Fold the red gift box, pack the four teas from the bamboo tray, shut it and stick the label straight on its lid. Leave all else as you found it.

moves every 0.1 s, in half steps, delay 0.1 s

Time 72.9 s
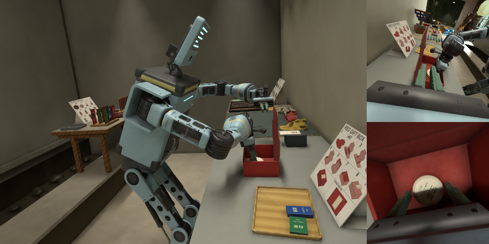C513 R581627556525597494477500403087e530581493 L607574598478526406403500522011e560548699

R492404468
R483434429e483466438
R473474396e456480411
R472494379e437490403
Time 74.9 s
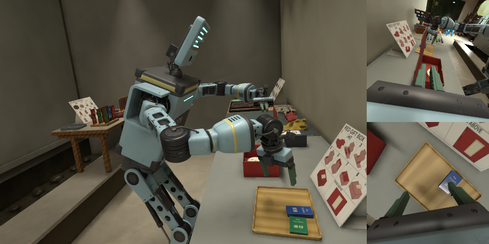C513 R578611462519597517565501424098e490562447 L607574598478526406403500522011e560548699

R528500433498438499500
R526502436498444499500
R524504445498450499500
R518502455498460499500
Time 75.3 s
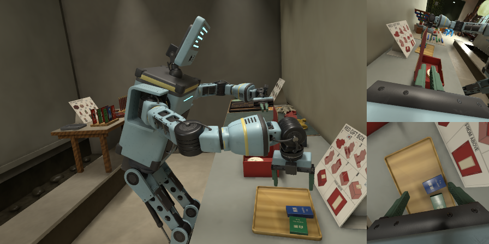C513 R584612447511596524591500459098e502559451 L607574598478526406403500522011e560548699

R510500475497476500500
R503500490497490500500
hold
hold
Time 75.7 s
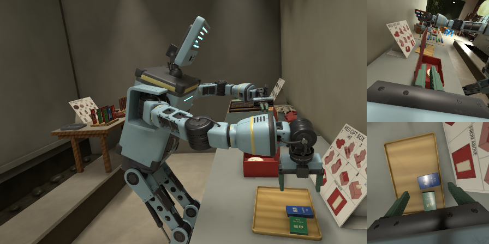C513 R586612443507597525597500474098e511557457 L607574598478526406403500522011e560548699

hold
R503536513500498500500
R507572523500494500500
R506590521
R504584511500498500500
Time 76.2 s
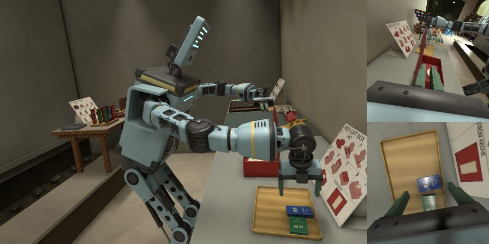C513 R587620445506597525597500476098e512561458 L607574598478526406403500522011e560548699

R501566506
R500542503
R500520500
R498512499500500500493
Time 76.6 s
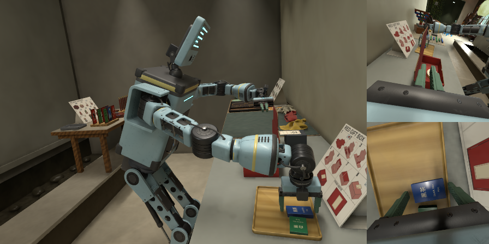C513 R587633447506597525597500477097e514567462 L607574598478526406403500522011e560548699

hold
R496510499499500504493
R496510499499500504500
R494510501501500506493
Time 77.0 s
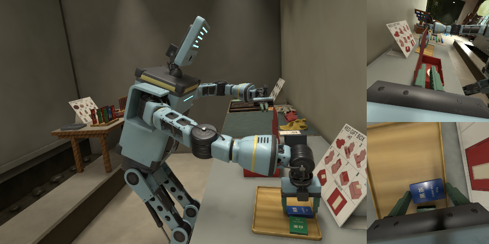C513 R588633447508597525597498477086e514567462 L607574598478526406403500522011e560548699

hold
R492510501502500504493
hold
R492508501
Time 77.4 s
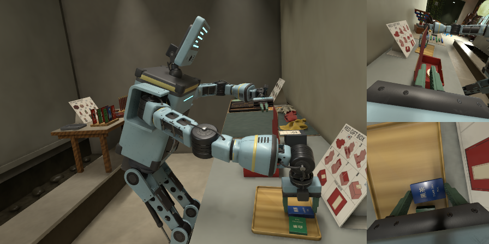C513 R588633447508596525597498477080e514567462 L607574598478526406403500522011e560548699

R494498501
R494482501
R497450500
R498422499e486462476
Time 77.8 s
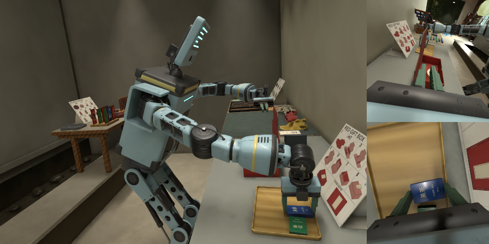C513 R587632447506596526597500477079e514567462 L607574598478526406403500522011e560548699

R497414500
R499418502500498500500
R500448500
R500476500
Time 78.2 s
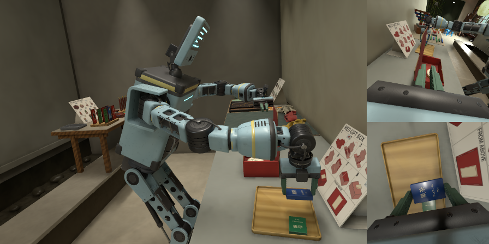C513 R587615447506597525597500477079e511559457 L607574598478526406403500522011e560548699

hold
hold
hold
R492500522500524500500
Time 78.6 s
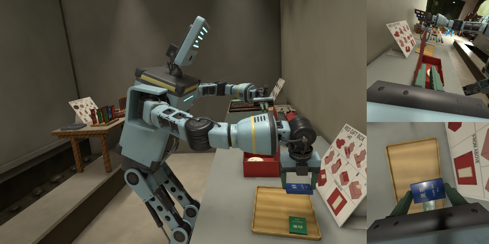C513 R587612447506597525597500477079e511558457 L607574598478526406403500522011e560548699

R485498544500546500500
R479498555500556500500
R477498561502562501500
R477498564502564501500e448504476
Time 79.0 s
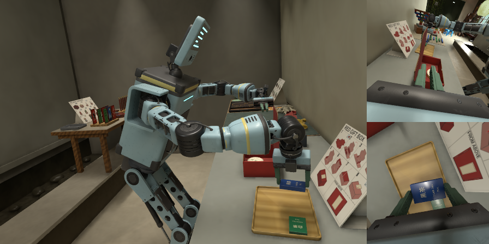C513 R584611454513597522587499451079e501560451 L607574598478526406403500522011e560548699

R477498564500566500500e457498480
R475498562502566501500
R474498561503564500500
R474500561503564500500
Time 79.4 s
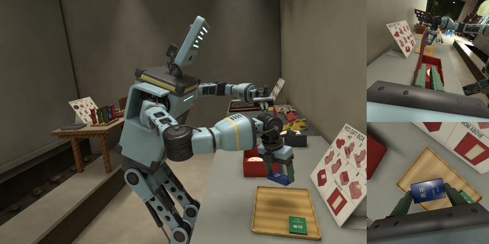C513 R579611468522597513553499415079e492561447 L607574598478526406403500522011e560548699

R477498561500566500500
R477498561502566501500
R477500561502566501500
R485500573500554500500
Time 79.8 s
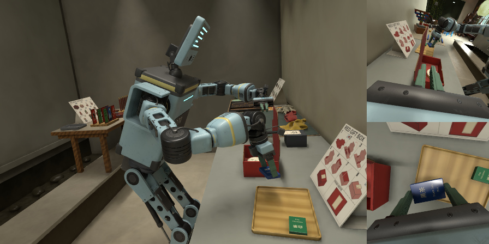C513 R574611482526596502507500400079e490563447 L607574598478526406403500522011e560548699

R500500592500536500500e559516532
R517500609502520501500e579516546
R531500618e589518562
R537502623e592518574
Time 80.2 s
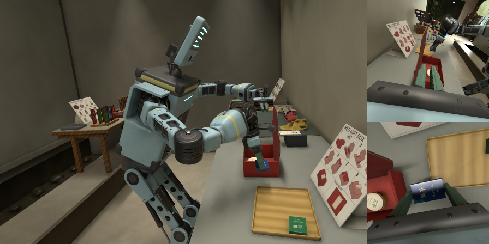C513 R573610502526596494477500403079e502567454 L607574598478526406403500522011e560548699

R539500624500500500500e588514582
R537502625e584512591
R537502625e577506596
R539502624e569502602
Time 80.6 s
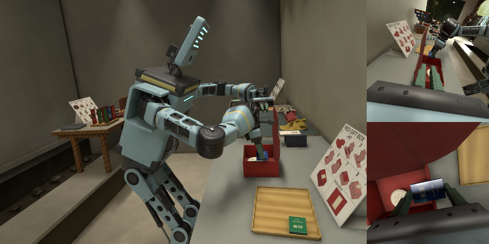C513 R582611529525597494476500403079e522570472 L607574598478526406403500522011e560548699

R543502622e563498607
R554512611e551496608
R567528595e540498607
R557560564e519512582
